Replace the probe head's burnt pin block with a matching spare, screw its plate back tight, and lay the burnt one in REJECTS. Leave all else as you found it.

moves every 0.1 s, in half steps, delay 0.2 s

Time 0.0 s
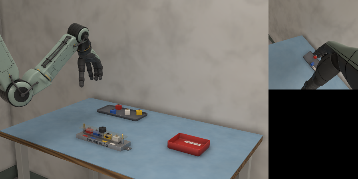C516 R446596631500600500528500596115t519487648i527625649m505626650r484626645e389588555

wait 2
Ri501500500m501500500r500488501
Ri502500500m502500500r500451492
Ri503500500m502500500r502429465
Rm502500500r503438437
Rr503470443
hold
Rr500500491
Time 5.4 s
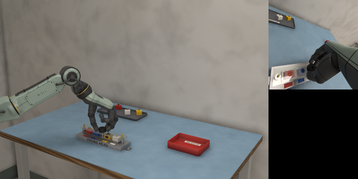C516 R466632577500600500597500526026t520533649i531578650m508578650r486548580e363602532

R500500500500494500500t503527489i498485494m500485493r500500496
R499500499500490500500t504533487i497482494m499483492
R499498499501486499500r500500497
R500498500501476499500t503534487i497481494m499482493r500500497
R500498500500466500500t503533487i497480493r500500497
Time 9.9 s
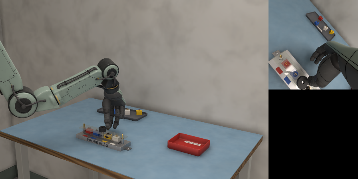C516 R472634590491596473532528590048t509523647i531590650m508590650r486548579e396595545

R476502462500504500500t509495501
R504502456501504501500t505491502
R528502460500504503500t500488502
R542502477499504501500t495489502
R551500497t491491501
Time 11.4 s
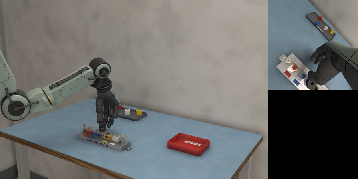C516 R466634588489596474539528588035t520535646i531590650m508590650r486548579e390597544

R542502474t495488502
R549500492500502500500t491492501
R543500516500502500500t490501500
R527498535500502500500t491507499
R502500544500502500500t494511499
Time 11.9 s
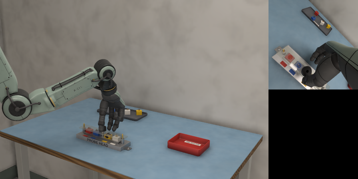C516 R473634581487596474542529586059t524512650i531590650m508590650r486548579e393596542

R479500541t499512499
R459500527501504499500t504511499
R448500508t509507500
R452502486t514501501
R467504465499504501500t513493502
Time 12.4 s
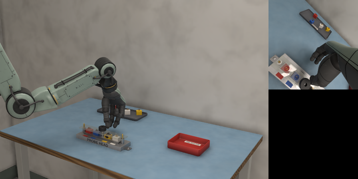C516 R471633590488596475544528585042t507529646i531590650m508590650r486548579e394595545

R497504455500506503500t506489502
R525502457501504501500t502491502
R542500474500502500500t498494501
R548500494500502500500t494499500
R540500517500502500500t494504500
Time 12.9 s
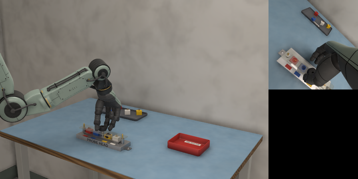C516 R469634581486596475546528584052t527518649i531590650m508590650r486548579e389597541

R524500535500502500500t496507500
R502502541500504500500t499507500
R479502538t503506499
R461500526t504503500
R449500509500504500500t507499500
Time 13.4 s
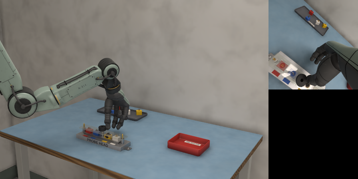C516 R475634587485596475548529583048t514523649i531590650m508590650r486548579e397595544

R455500486t505494501
R469500466503504497500t502492501
R477494455514502491500t500493501
R480488452525500486500
R495488456532500481500t498498500
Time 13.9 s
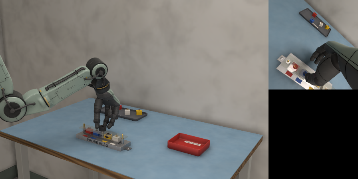C516 R466633585487597478551526582047t522523649i531590650m508590650r486548579e388598542

R509492465529500481500t498501500
R511498480517500488500t498502500
R507502493
hold
R499500501500500500500
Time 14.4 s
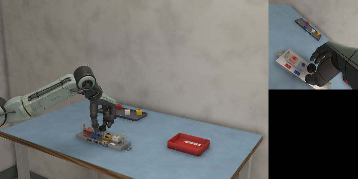C516 R466631577500600500553500585049t520522649i531590650m508590650r486548579e374601534

Rt499502500i500497500m500498500
R497498500500504500500t500506500i500494500m500494500
R500500500500508500500t500509500i500491500m500491500
R500500500500510500500t500511500i500489500m500489500
R499500501500508500500t500510500i500494500m500494500
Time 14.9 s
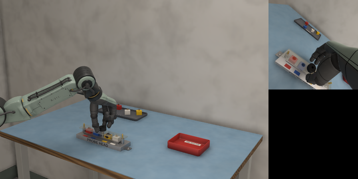C516 R466631577500600500554500584041t520526649i531586650m508586650r486548579e374601534

R499500501500500500500t500504500i500494500m500494500
R500500500500488500500t500501499i500498499m500498499
R501500499500462500500t501505498i499495499m500496498r500500499
R501500499500434500500t501511497i499494498m500495497r500500496
R501498499501432501500t501513497m500494498
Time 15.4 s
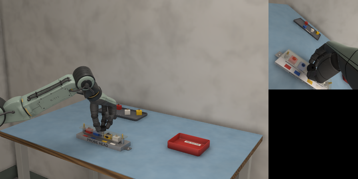C516 R466631577500600500551500586026t519533649i531577650m508578650r486548579e374601534

R501494499500450503500i499494498m500494498r500500496
R500488500499470501500r500500497
R500484500r500500497
R500486500t501510498i499495499r500501497
R500488500t501508498i499496499m500496499r500501497
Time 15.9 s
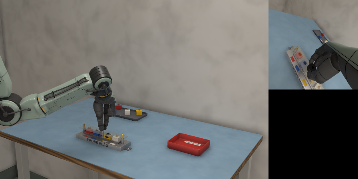C516 R466629577500600500508500600023t519534648i531576650m508578650r486548574e387598535

R500492500r500501497
Rr500501497
Rr500501497
hold
Rr500502499
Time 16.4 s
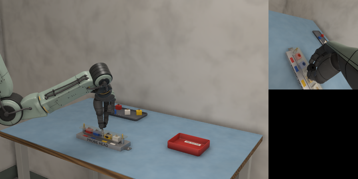C516 R466627577500600500508500600024t519534648i531576650m508578650r486550569e389598535

R504496507500504500500
R510492515500512500500
R522492532500522500500
R536496552500528500500
R546504567501532499500
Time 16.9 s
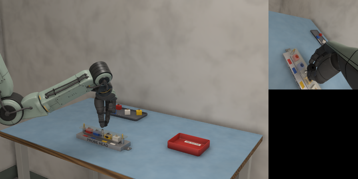C516 R468626579499600500515500599024t519534648i531576650m508578650r486552568e389598536

R550514574501534499500t502510498i499495499m500495498
R545530566501532499500t502512497i499494499m500494498
R533552549500532497500
R520562531500530497500t501512497
R507558515501524499500i499494498
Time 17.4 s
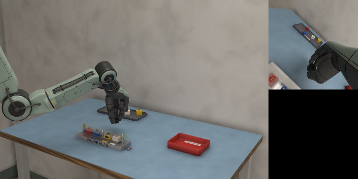C516 R480631597499600500543501590023t520534648i531576650m508578650r486552568e393596541

R501546504501514499500
R500532500
R500518500500502497500t501510497m500495498r500500499
Rt501508498i500496499m500496499
hold
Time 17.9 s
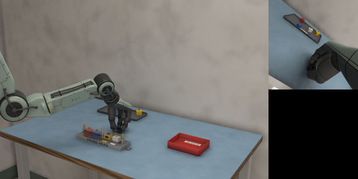C516 R482643600499600500556500583023t520535648i531576650m508578650r486552568e390597542

hold
Rt500506499i499497499m500497499
R500502500t500502500i500499500m500499500
Rt500499500i500501500m500501500
R499500499
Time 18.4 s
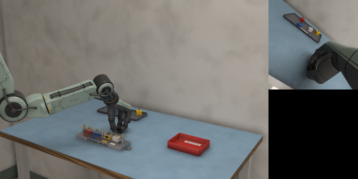C516 R482644600500600500557500582024t520534648i531576650m508578650r486552567e389597542

R499498499t500499500i500501500m500501500
R500498500i500501500m500501500
R500496500t500497500i500504500m500504500
R500492500t500493500i500508500m500507500r500498504
R500482500t500490500i499511500m500510500r500498506
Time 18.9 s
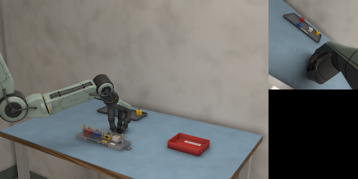C516 R482644600500600500557500582028t519532649i531578650m508580650r486552567e389597542

R500472500t500489500i499512500m500511500r500499506
R499452496t500489500i500512500m500511500r500499507
R493436487t500488500i500511500m500511500r500499506
R480436469t500488500i500511500m500511500r500499505
R464448451t500488500i500511500m500511500r500499503
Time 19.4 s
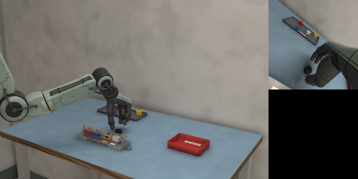C516 R481635599500600500557500582057t519518649i531594650m508594650r486549575e390597542

R455470437t500488500i500511500m500511500
R453488431i500509500m500509500
R457498441
R466502452
R477504466
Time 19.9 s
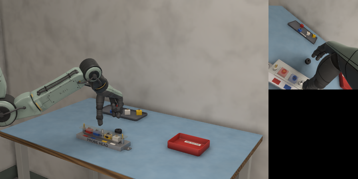C516 R471625584501600500557499582090t519501649i531611650m508611650r486548579e382600537

R486502478
R493500490
hold
hold
R500514500t500501500m500499500
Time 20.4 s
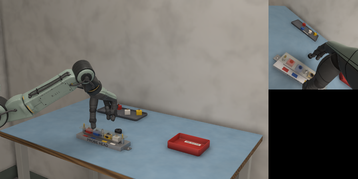C516 R466625578500600500557500582092t519500649i531612650m508612650r486548579e375601534

R499526499t500505500i500496500m500495500
R499532499t500508500i500493500m500492500
R497534500t500511500i500490500m500490500
R499532501t500511500i500490500m500489500
R500524500t500511500i500490500m500489500
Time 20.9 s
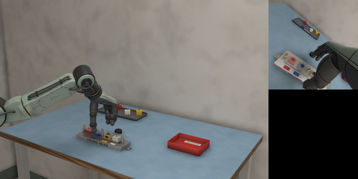C516 R466631577500600500557500582081t519506649i531607650m508606650r486548579e374601534

R500516500t500510500i500490500m500488500
R500510500t500510500i500489500m500489500
Rt500509500i500489500m500489500
Rt500509500i500488500m500494500
Rt500509500i500494500m500494500
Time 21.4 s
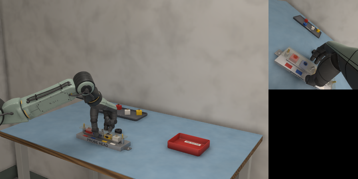C516 R466636577500600500557500582049t519522649i531591650m508589650r486548579e372601534

Rt500503500i500494500m500495500
R500498500t501505499i500495499m500496499
R500492500t502516496i499489497m500491496r500501497
R499484499t503528491i498484495m499486494r500500496
R499480499t503530490i498484495m499486494
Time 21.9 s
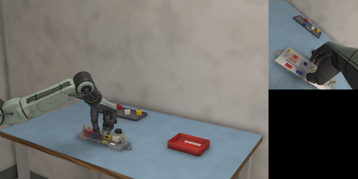C516 R466636578500600500557500582036t519527649i531583651m508583651r486548579e372601534

R501478499t503531490i498482495m499484494r500500497
R500476500501500501500r500500497
R503476506r500500497
R519480527r500501497
R536486552t503530491r500501497
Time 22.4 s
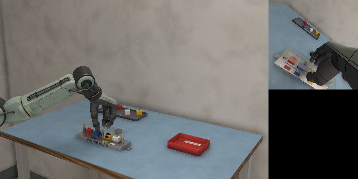C516 R466630578500600500557500582034t520529648i531581650m508582650r486549574e373601534

R550492572
R556502580t502529492i498484496m500486495r500501497
R550516572t502528492
R539528555t502527493i498485496m499487496r500501498
R522530529t503526493m499487496r500502499
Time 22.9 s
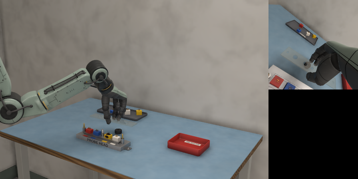C516 R478629594499600500556501583034t519528648i531581650m508582650r486550569e386598539

R509524511t503525493i498486496m499488496
R501516501t503524494i498487496r500501499
Rt502523494m499489496
hold
Rt503526493m500488495
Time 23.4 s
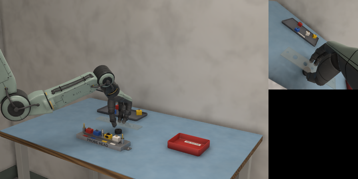C516 R482635600499600500556500583034t519528648i531581650m508581650r486552567e391597543

R500502500t503528492i498485496m500487495
R499512501t503529492
R500524503499502499500
R500528503
R499526501t503528492
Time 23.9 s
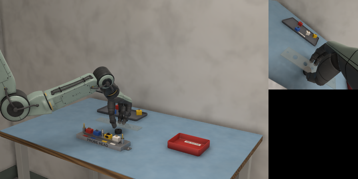C516 R482637600500600500557500582034t519528648i531581650m509581650r486552567e391597543

R500520500
R500512500
hold
hold
R500500500
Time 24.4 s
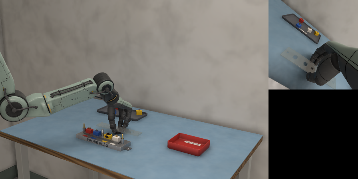C516 R482642601500600500557500582034t519528648i531581650m509581650r486552567e389597542

hold
Rt502521495i499489497m499490497
Rt501507499i500496499m500497499
R500502500t500499500i500501500m500501500
hold
R500500500i500501500m500501500
R500498500t500499500i500501500m500501500
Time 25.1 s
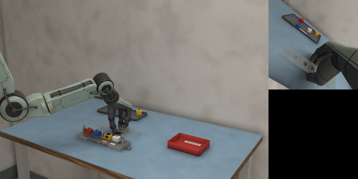C516 R482642601500600500557500582037t519526649i531582650m509583650r486552567e389597542

Rt500498500i500503500m500503500
R500496500t500494500i499508500m500508500r500498504
R500492500t500491500i500510500m500510500r500497507
R500482500t500490500i500511500m500511500r500497509
R499472499t500490500i500510500m500510500r500499507
R497456492t500492500i500509500m500509500r500500505
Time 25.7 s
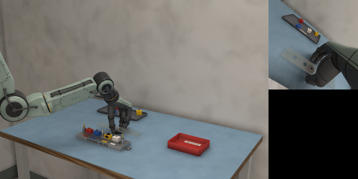C516 R482641601500600500557500582054t519519649i531592650m509592650r486549572e390597542

R493444479r500500503
R484448456t501498500r500500502
R477460435
R472478423r500500501
R471494421500498503500
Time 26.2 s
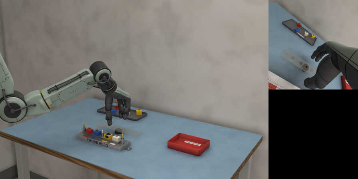C516 R480628594501600500557500582073t519510649i531602650m509602650r486549579e389598541

R475502431
R481502445
R487502462
R490502476
R494502489
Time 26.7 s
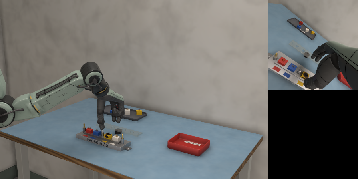C516 R473627575500600501557499582073t520510649i531602650m509602650r486549580e381600535

hold
hold
hold
R500514500t500504500i500497500m500496500
R500528500t500507500i500494500m500493500
